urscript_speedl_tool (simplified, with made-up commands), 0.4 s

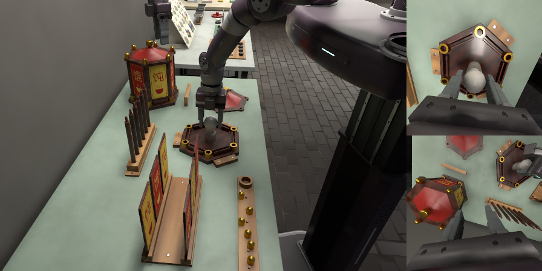R -141 333 1023, -1 100 0, 43 0 -90, 49. L 31 559 832, 0 100 0, 99 0 -14, 53. Base. Camera 646, 1 59 81, 100 -1 0

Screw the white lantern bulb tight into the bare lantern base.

right: speedl(in_tool([0.000, 0.000, 0.000, 0.00, 0.00, 0.00]), a=5)
right: rq_move(122)
left: speedl(in_tool([-0.001, -0.001, 0.000, 0.01, 0.01, -0.32]), a=5)
left: rq_move(144)
set_base([0.000, 0.000, 0.000])
